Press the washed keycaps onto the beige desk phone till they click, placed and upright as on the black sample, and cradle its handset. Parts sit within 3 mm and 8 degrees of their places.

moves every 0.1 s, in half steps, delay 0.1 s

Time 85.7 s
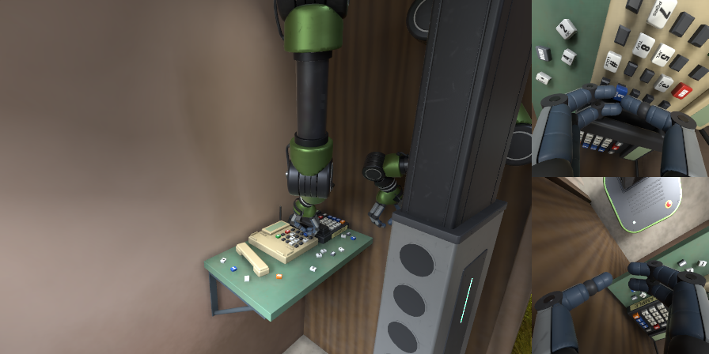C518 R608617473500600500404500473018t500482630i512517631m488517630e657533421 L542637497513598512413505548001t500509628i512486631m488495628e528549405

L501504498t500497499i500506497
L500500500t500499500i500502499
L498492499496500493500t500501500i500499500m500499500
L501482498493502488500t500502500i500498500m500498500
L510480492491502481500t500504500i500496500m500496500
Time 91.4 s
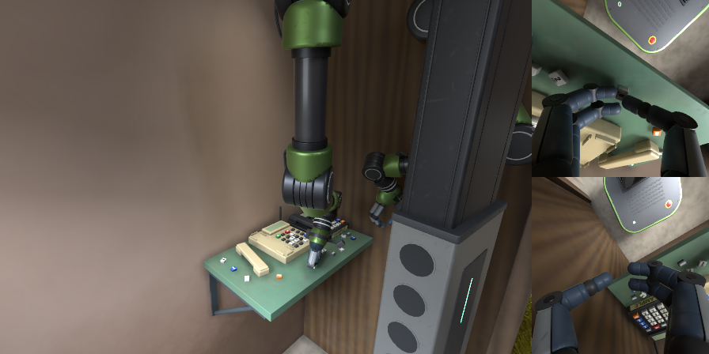C518 R608617473500600499404500473018t500482630i512517631m488517630e657533421 L541645454486598511467505406002t500510629i512487631m488495629e526550393

L481436588500608500500
L477458604500628500500
L475480611501638502500
L474492615501642502500
L474500615501642502500
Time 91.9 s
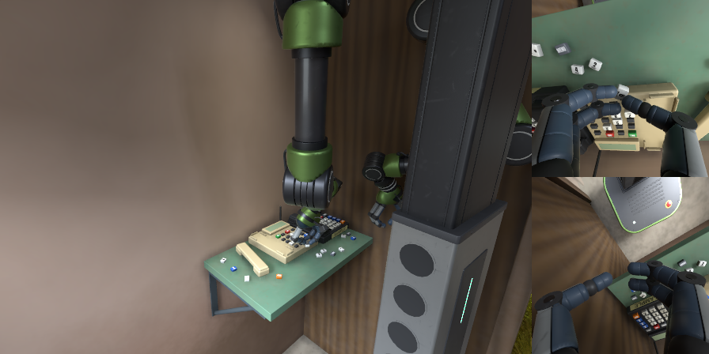C518 R608617473500600500404500473018t500482630i512517631m488517630e657533421 L537634471498599517414507450002t500510629i512487631m488495629e526550394

L475504611503638503500
L476508597503620503500
L483510574503592503500
L489510549503560503500
hold
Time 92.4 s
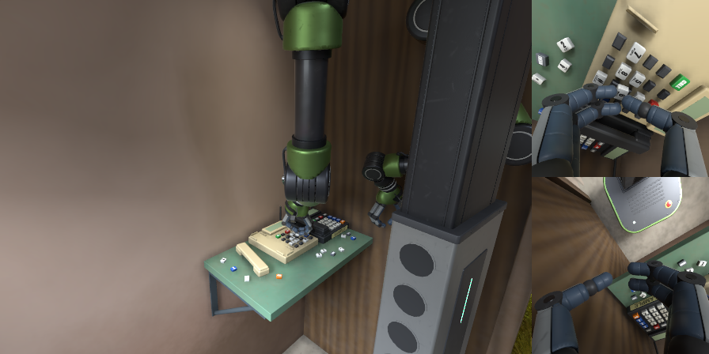C518 R608617473500600499404500473018t500482630i512517631m488517630e657533421 L533635493512599512408506539002t500510629i512487631m488495629e526550400

hold
hold
L499500498502500499500
hold
hold
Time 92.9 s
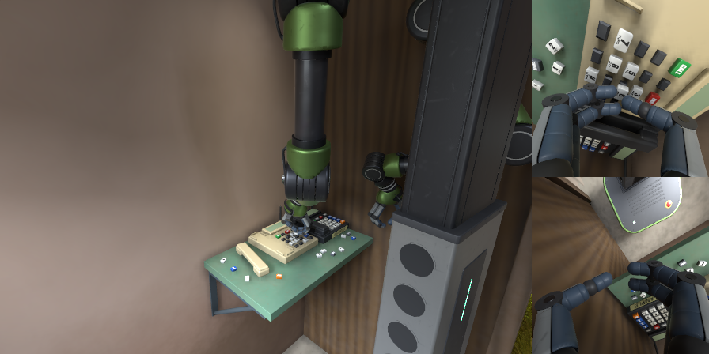C518 R608617473500600499404500473018t500482630i512517631m488517630e657533421 L533635495512599512412505548002t500510629i512487631m488495629e526550401

L500504500
L500510500500502500500
L498512499
L498510499
L498506499
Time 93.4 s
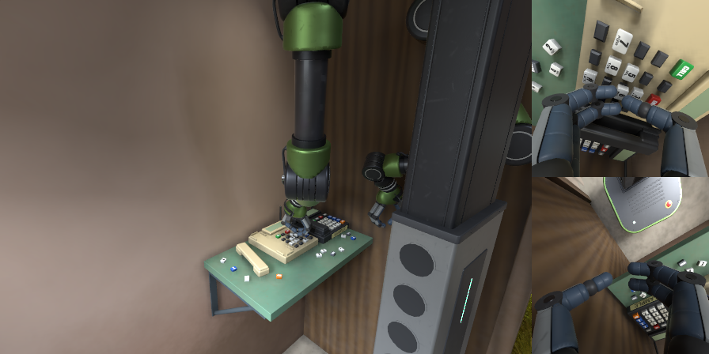C518 R608617473500600499404500473018t500482630i512517631m488517630e657533421 L532637495513598512413505548002t500510629i512487631m488495629e526550401

hold
hold
hold
Li500505498
L501500498501500498500t500499499i500502499
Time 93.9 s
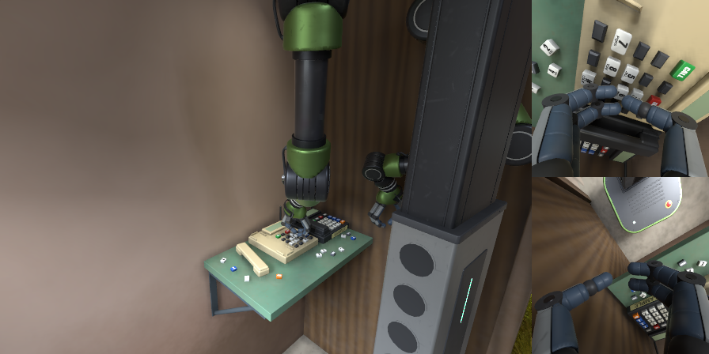C518 R608617473500600499404500473018t500482630i512517631m488517630e657533421 L532638496513598512413505548002t500510629i512487631m488495629e526550402

L498492499496500493500t500501500i500499500m500499500
L501484498493502486500t500503500i500498500m500498500
L508482492491504481500t500504500i500496500m500496500
L518490486491504481500m500493501
L516510486t500503500i500499499m500493501
